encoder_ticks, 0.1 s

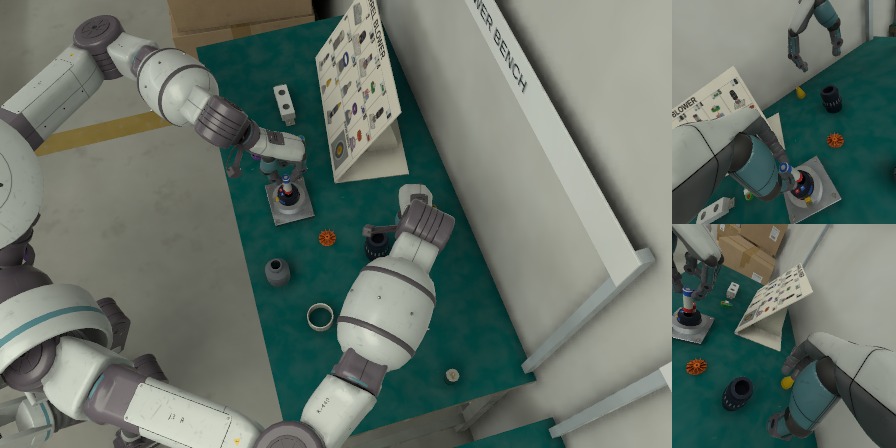R joints -41 115 84 90 107 -60 -20, 813 -380 157, 0 -1 -100, 73 68 0, 73, tips 21 11 153, 30 104 155, 5 105 155. L joints 121 26 -75 114 59 -86 61, 694 -99 134, -3 1 -100, -92 39 3, 5, tips 21 -39 153, 24 -72 154, 9 -55 79. Torso joints 282. Base. Camera 330 -762 1340, 28 36 -89, 78 -63 -2
1579,3359,3000,3074,3267,1363,1817,73,21,11,153,30,104,155,5,105,155,3425,2345,1189,3340,2724,1065,2745,5,21,-39,153,24,-72,154,9,-55,79,282,0,0,2048

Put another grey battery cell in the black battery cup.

1578,3359,3000,3074,3267,1363,1817,73,21,12,154,30,105,155,5,105,155,3417,2345,1185,3338,2719,1067,2745,0,22,-46,151,25,-66,152,9,-55,79,282,0,0,2048
